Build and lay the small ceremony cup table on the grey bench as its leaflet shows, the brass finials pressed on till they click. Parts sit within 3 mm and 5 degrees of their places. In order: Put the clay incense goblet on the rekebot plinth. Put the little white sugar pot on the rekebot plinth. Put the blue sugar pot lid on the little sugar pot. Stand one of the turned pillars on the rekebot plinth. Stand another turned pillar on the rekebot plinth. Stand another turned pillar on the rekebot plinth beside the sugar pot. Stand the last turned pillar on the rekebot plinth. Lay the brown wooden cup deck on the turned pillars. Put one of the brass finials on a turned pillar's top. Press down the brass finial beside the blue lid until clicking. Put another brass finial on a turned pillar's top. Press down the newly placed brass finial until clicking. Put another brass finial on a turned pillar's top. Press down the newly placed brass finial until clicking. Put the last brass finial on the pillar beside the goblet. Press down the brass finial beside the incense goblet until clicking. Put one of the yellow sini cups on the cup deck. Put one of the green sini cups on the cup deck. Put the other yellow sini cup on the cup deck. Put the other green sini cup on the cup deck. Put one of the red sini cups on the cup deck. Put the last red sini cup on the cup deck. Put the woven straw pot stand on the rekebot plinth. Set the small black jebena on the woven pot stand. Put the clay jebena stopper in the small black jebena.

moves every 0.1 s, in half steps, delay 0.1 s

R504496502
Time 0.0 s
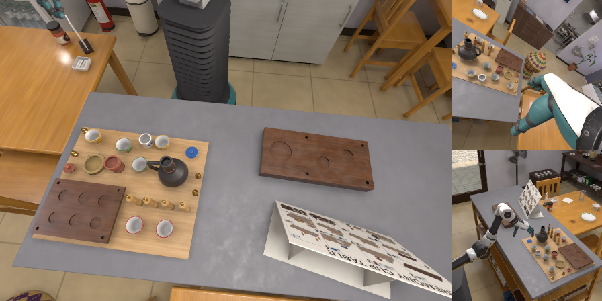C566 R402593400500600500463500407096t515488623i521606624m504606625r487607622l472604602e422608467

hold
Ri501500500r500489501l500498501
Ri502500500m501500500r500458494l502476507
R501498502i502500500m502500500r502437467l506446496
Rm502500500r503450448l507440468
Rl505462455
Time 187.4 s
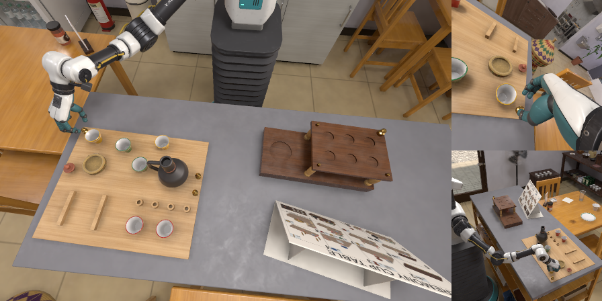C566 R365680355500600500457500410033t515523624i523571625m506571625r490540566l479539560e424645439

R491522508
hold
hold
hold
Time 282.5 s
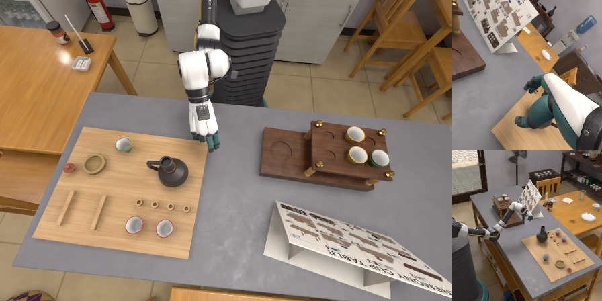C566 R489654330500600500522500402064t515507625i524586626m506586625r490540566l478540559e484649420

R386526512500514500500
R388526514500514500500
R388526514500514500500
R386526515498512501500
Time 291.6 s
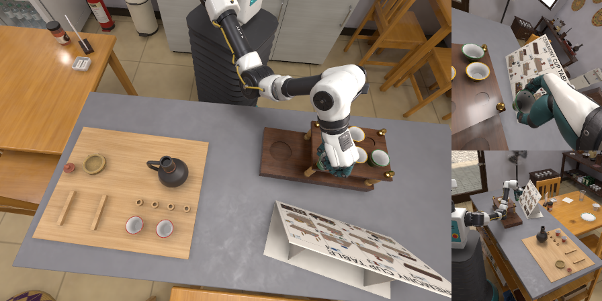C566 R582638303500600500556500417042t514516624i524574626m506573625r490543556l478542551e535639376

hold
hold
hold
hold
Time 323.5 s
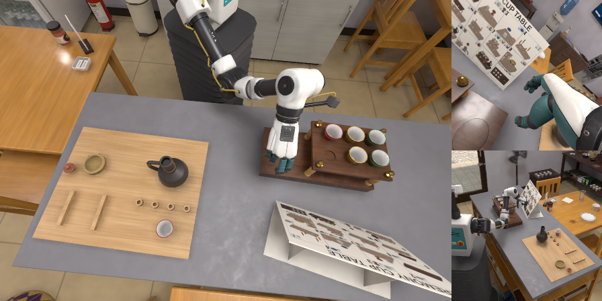C566 R543647306500600500491500400064t515507624i524586625m507587625r490540566l479539560e506650379

R393514447
R396518448
R396520448
R396522448
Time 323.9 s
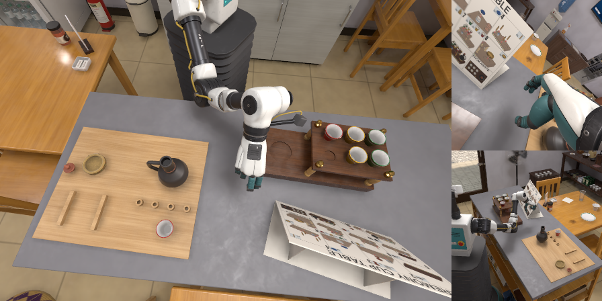C566 R522651295500600501491501400064t515507624i524586625m507587625r490540566l479539560e484650371

R395526449
R395530449
R396532448
R399534448
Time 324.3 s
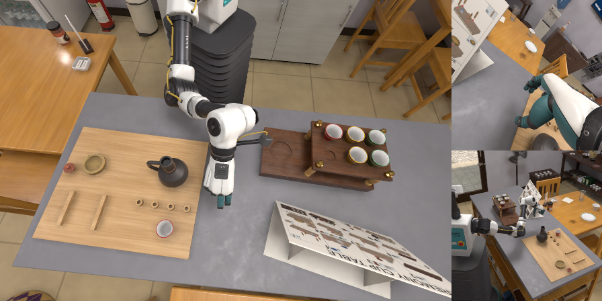C566 R499658283500600501491501400064t515507624i524586625m507587625r490540566l479539560e461645369

R399536448
R397538449
R397538449
R397538449
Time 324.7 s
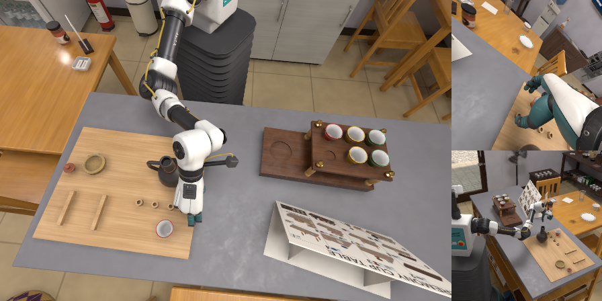C566 R482665274500600501491501400064t515507624i524586625m507587625r490540566l479539560e448638368

R400538449
R403536450
R419536460
R448538477
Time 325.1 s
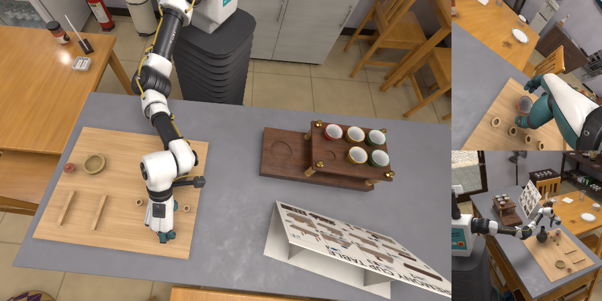C566 R463673263501600501491501400064t515507624i524586625m507587625r490540566l479539560e450635366

R478532492
R496514501
hold
R501496507
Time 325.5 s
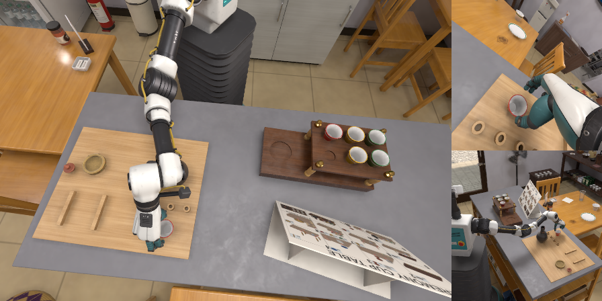C566 R458678260500600500491500400064t515507624i524586625m507587625r490540566l479539560e453636366

hold
hold
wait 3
R501494507
hold
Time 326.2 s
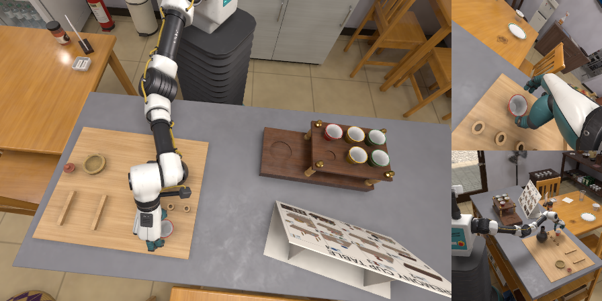C566 R458678260500600500491500400064t515507624i524586625m507587625r490540566l479539560e453636366

R501494507
hold
hold
R499510506
R498524504
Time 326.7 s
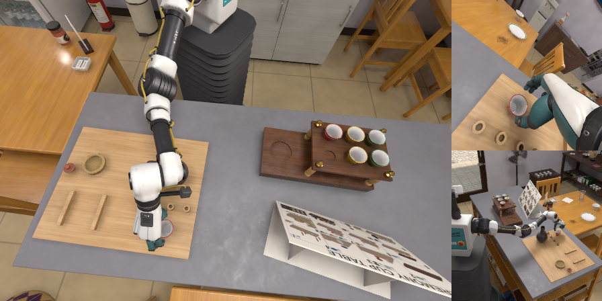C566 R458679261500600500491500400064t515507624i524586625m507587625r490540566l479539560e453636366

R499534506
R501532504
R499528506
R501522504
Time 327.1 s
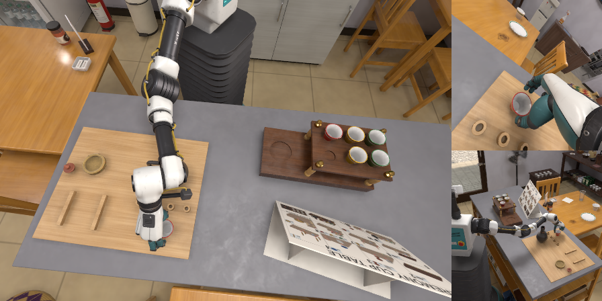C566 R458685260500600500491500400064t515507624i524586625m507587625r490540566l479539560e456638366

R499510506
hold
hold
hold
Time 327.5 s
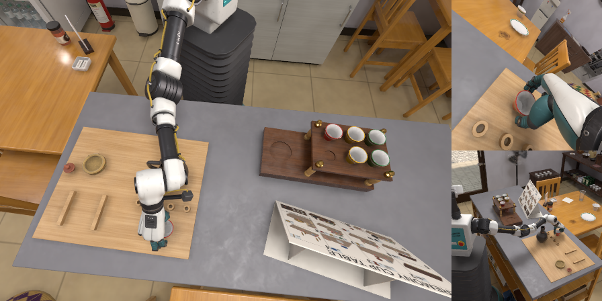C566 R458688260500600500491500400064t515507624i524586625m507587625r490540566l479539560e457638366

Rt500505500i500495500m500495500
hold
Ri500495500m500495500
Rt500504500i500495500m500495500
Rt500504500i500495500m500495500
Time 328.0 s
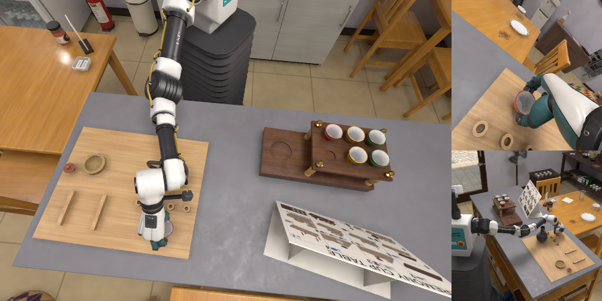C566 R458688260500600500491500400054t515512624i524581625m507582625r490540566l479539560e457638366

Rt500504500i500495500m500495500
Rt500504500i500495500m500495500
Rt500499500i500499500m500495500
Rt501503500i500499500m500499500
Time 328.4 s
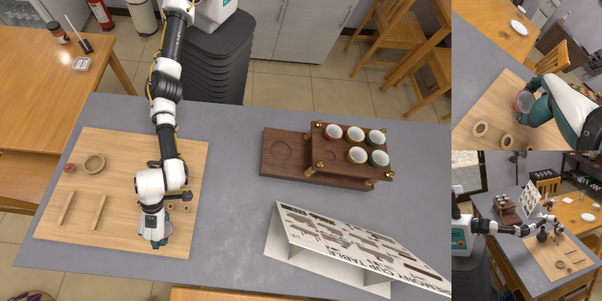C566 R458688260500600500491500400047t515514625i524576626m507576625r490540566l479539560e457638366

Rt501510499i499497499m500498499r500500498l500501498
Rt501516498i499493499m500496499r500500497l501500497
Rm499495499r500500497l501501497
Rt500515498i499491499m499492499r500500497l501501497
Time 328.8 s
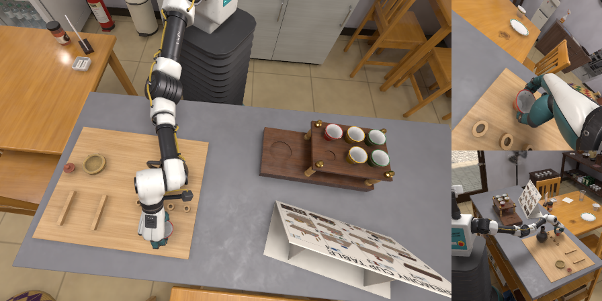C566 R458688260500600500491500400044t515517624i524576625m506576625r490540563l479539557e457638366

Rm500492498r500500497
R505484509r500500497l500500498
R514466512500498500500r500500497l500500498
R535450521498496501500
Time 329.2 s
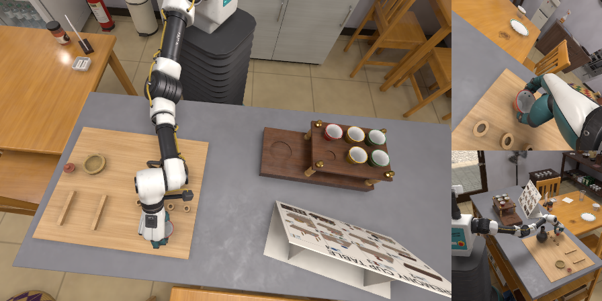C566 R460685261500600500491500400044t515517624i524575625m506575625r490540559l479540554e455639367

R562440532498492501500r500501497l500501498
R586436543500490500500
R595434544502490499500
R596434543502490499500r499501499l500501499
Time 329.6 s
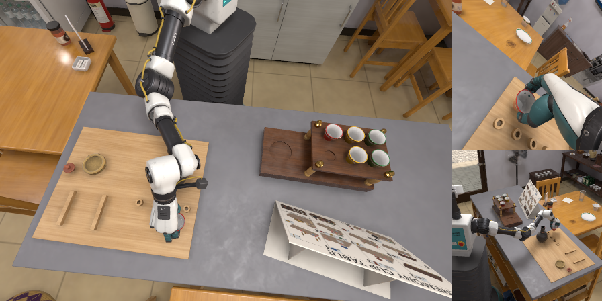C566 R473675267500600500497500400044t515517624i524575625m506575625r490541557l478541552e449639369

R596434543502490499500
R596434543500490500500
R596434543500490500500r500502499l500500499
R596436543500488500500
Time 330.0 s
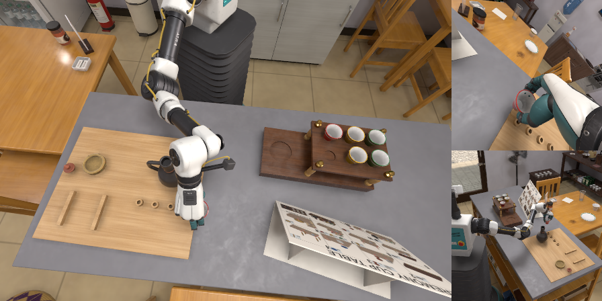C566 R494661276499600500504500400044t515517624i524575625m506575625r490543556l478542551e456642368

R598436542502488499500
R599440543502488499500
R600446545500490500500
R603450545500488500500
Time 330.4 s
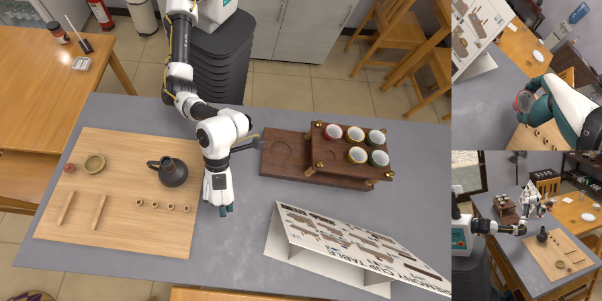C566 R511652283500600500511500401044t515517624i524575625m506575625r490543556l478542551e473644367

R603454545500488500500
R603458545500488500500
R605464547500490500500
R609470549500488500500
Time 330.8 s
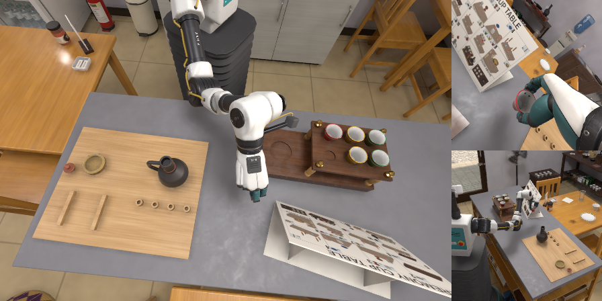C566 R532644291500600500518500402044t515517624i524575625m506575625r490543556l478542551e494644370

R609474549500488500500
R609480549500488500500
R610484547500488500500
R609490549500488500500
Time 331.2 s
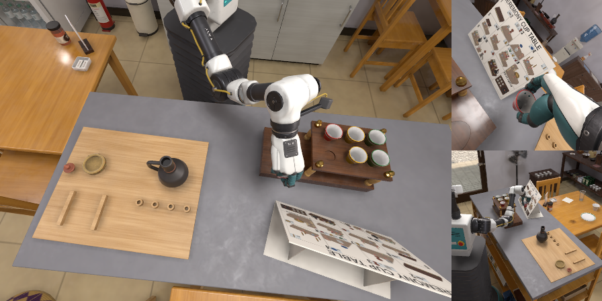C566 R553641300500600500526500404044t515517624i524575625m506575625r490543556l478542551e512641377

R611492549500488500500
R610496550499488498500
R611496549499488498500
R609498549499488498500
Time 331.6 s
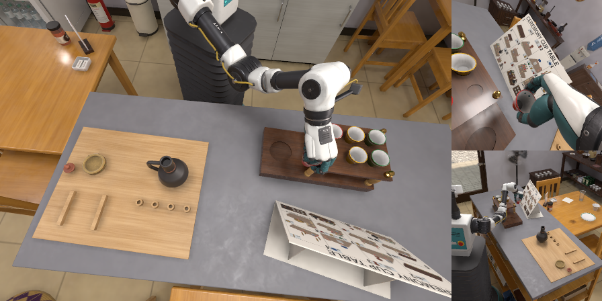C566 R575641309500600500534500406044t515517624i524575625m506575625r490543556l478542551e527636385

R609498549500488500500
R596510543500490500500
R574530535499492498500
R543546522499494498500
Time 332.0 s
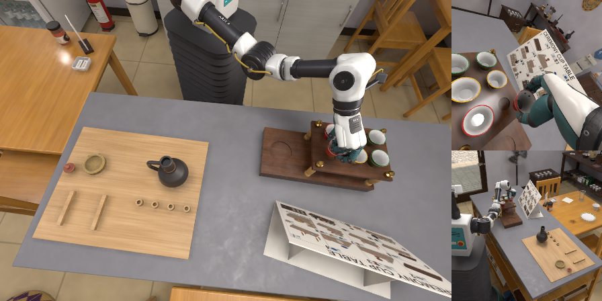C566 R594643317500600500541500409044t515517624i524575625m506575625r490543556l478542551e536630392

R519550511
R505538503
hold
R499502506
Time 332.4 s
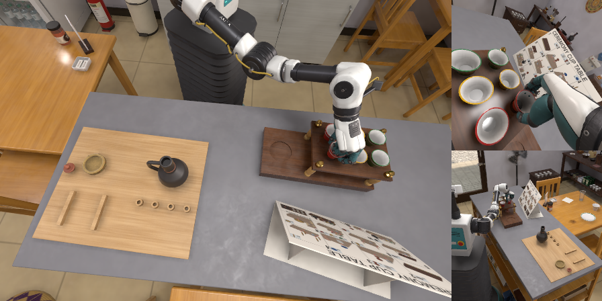C566 R597652318500600500542500409044t515517624i524575625m506575625r490543556l478542551e536634394

hold
hold
hold
hold
R497496500
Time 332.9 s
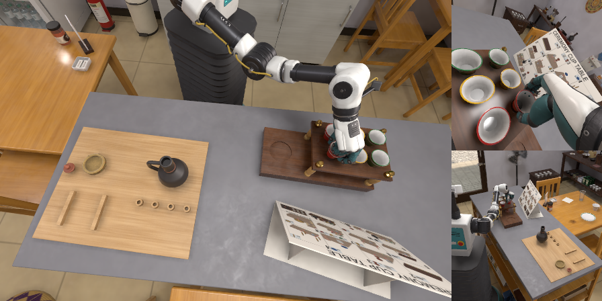C566 R597652318500600500542500409044t515517624i524575625m506575625r490543556l478542551e536634394

R497496500
hold
hold
hold
R498504504
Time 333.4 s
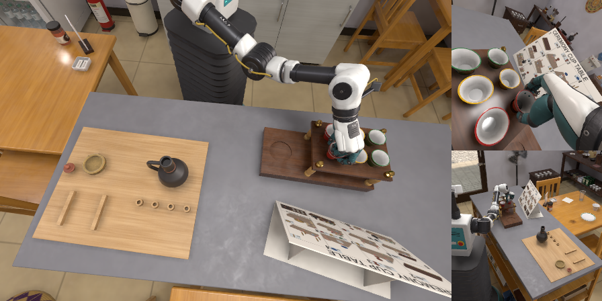C566 R597652318500600500542500409044t515517624i524575625m506575625r490543556l478542551e535634394

R497512503
R497516503
R498512501
R500506503
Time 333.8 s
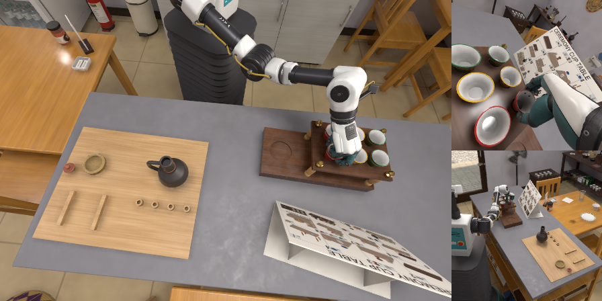C566 R596655317500600500542500409044t515517624i524575625m506575625r490543556l478542551e535636394

hold
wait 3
R501498504
hold
hold
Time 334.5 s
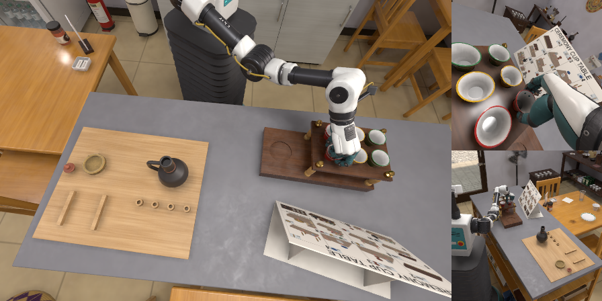C566 R596655317500600500542500409043t515517624i524575625m506575625r490543556l478542551e535636394

hold
Rt500507499i500496499m500497499
Rt501500500i500500501m500499500
Rt500498500i500502500m500502500
Rt500496500i500504500m500504500
Rt500491500i500511499m500511500r500499502l500499501
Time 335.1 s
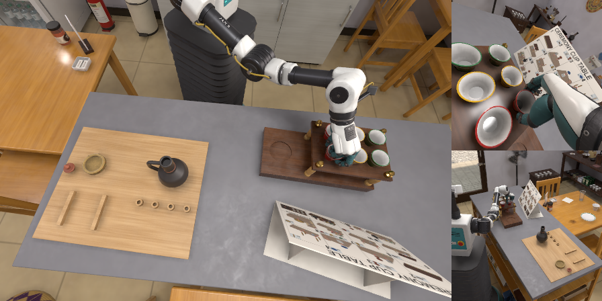C566 R597656318500600500542500409048t515514624i524577626m506577625r490543556l478542551e535636394

R498496504t500487500i500515500m500515500r500496504l501497503
Rt500491500i500511500m500511500r500499505l501498505
Rr500499503
Rr500501504
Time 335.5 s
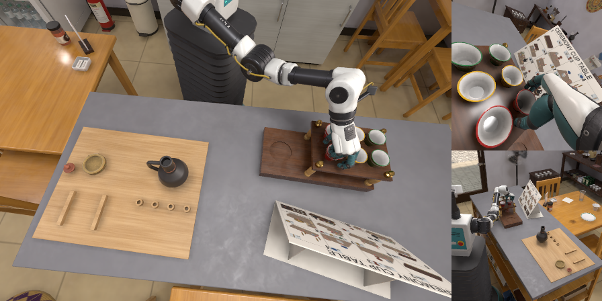C566 R596656318500600500542500409074t514503625i524591626m506591625r490541561l478539555e535636394

Rr500501503l500501503
R500486503t501500500r500501503
R497466503r500500502l500500502
R478458495500502500500
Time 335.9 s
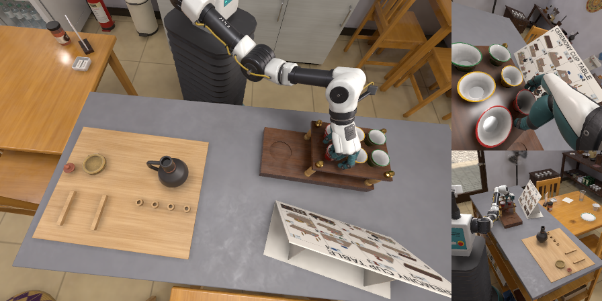C566 R596654318500600500542500409074t515502624i524591626m507591625r490542564l478540558e535635394

R446468484500504500500r500499501l501500501
R415488474500506500500r500499501l501500501
R397496468500508500500
R396496466500508500500r500499501l500499501
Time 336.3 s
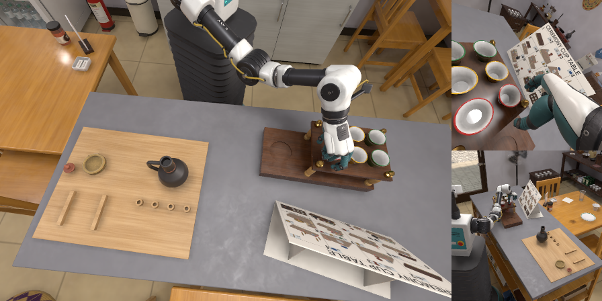C566 R583650313501600500538500408074t515502624i524591626m507591625r490541565l479540559e528640389

R398496466501508502500
R413496472501506502500
R434496482500506500500
R458496490
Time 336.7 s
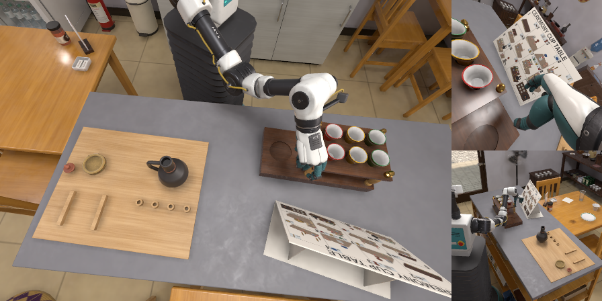C566 R565650307500600500534500406074t515502624i524591626m506591625r490540566l479539560e517646383

R480496498
hold
R500496503
hold
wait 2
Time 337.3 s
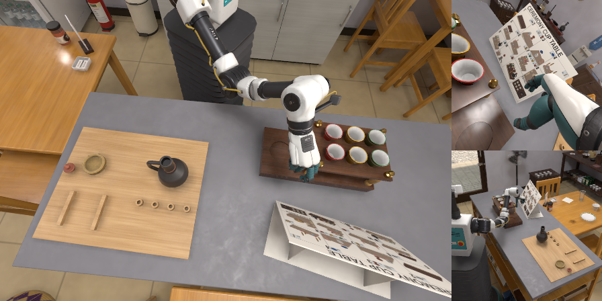C566 R563650306500600500533500406074t515502624i524591626m506591625r490540566l479539560e515646382

B500501497
B500504486
B499508471
B499512456
B498515445
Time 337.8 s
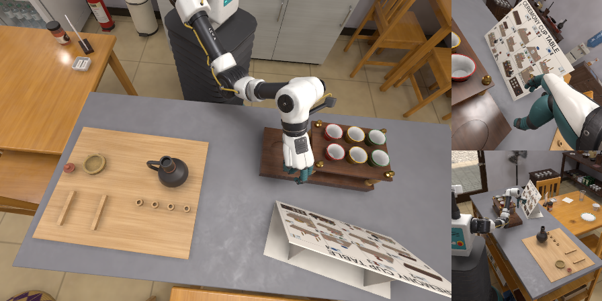C566 R554650304500600500528500404074t515502624i524591626m506591625r490540566l479539560e510646383

B498517435
B498519429
B499520426
B499520426
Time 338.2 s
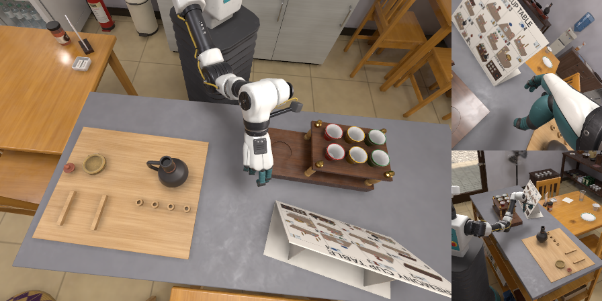C566 R523650303500600500509500400074t515502624i524591626m506591625r490540566l479539560e494646389

B499518431
B498516439
B498513449
B499510463
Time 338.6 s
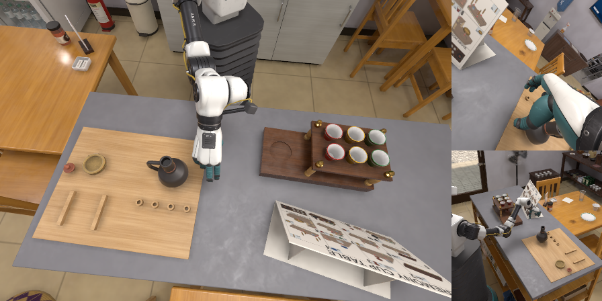C566 R493650307501600500490500401074t515502624i524591626m506591625r490540566l479539560e481646397

B500506478
hold
hold
hold
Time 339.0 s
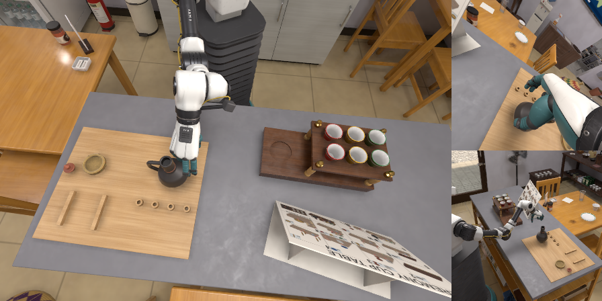C566 R484650309501600500484500401074t515502624i524591626m506591625r490540566l479539560e479646398

hold
hold
hold
hold
